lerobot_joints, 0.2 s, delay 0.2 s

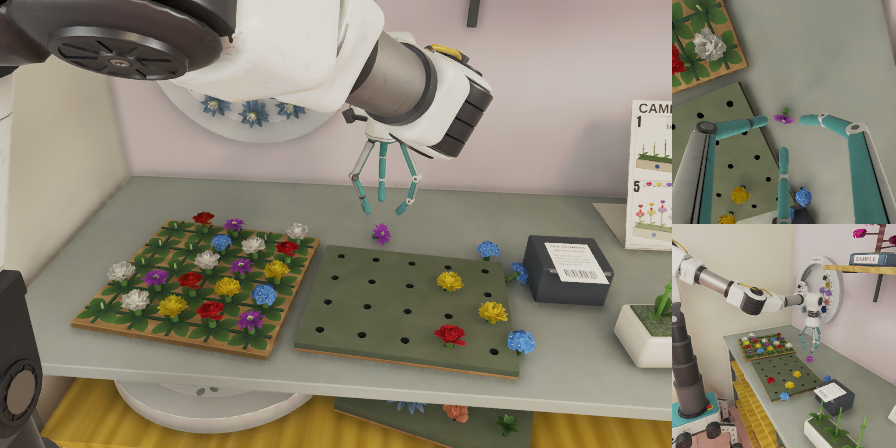R joints 57 32 -59 61 60 -87 78, 682 -347 89, 0 0 -100, 56 -83 0, 56, tips 0 -34 199, 30 17 200, -30 17 200. Torso joints 461. Base. Camera -250 -329 604, 85 7 -52, 9 -100 1
{"j1.pos": 57.3, "j2.pos": 32.4, "j3.pos": -58.6, "j4.pos": 60.9, "j5.pos": 59.9, "j6.pos": -86.7, "j7.pos": 77.6, "grip.pos": 32, "thumb_x.pos": 0.0, "thumb_y.pos": -34.4, "thumb_z.pos": 199.4, "index_x.pos": 30.0, "index_y.pos": 17.1, "index_z.pos": 199.7, "middle_x.pos": -30.0, "middle_y.pos": 17.1, "middle_z.pos": 199.8, "t1.pos": 460.6, "forward.pos": 0.0, "left.pos": 0.0, "turn_left.pos": 0.0}

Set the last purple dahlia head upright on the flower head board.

{"j1.pos": 56.6, "j2.pos": 31.7, "j3.pos": -58.0, "j4.pos": 59.7, "j5.pos": 59.2, "j6.pos": -86.1, "j7.pos": 90.8, "grip.pos": 32, "thumb_x.pos": 0.0, "thumb_y.pos": -34.5, "thumb_z.pos": 199.4, "index_x.pos": 30.7, "index_y.pos": 17.7, "index_z.pos": 199.5, "middle_x.pos": -30.5, "middle_y.pos": 17.2, "middle_z.pos": 199.8, "t1.pos": 459.4, "forward.pos": 0.0, "left.pos": 0.1, "turn_left.pos": 0.0}
